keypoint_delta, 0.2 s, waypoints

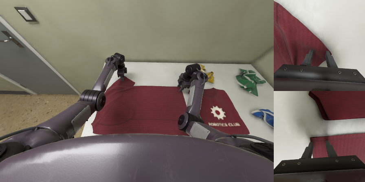R 356 627 427, 0 100 0, -1 0 -100, 40. L -126 627 534, 0 100 0, 1 0 100, 39. Base. Head 0 57. Camera 1451, 0 84 54, 100 0 0

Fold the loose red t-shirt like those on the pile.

R501501500 L501502501 B500500500
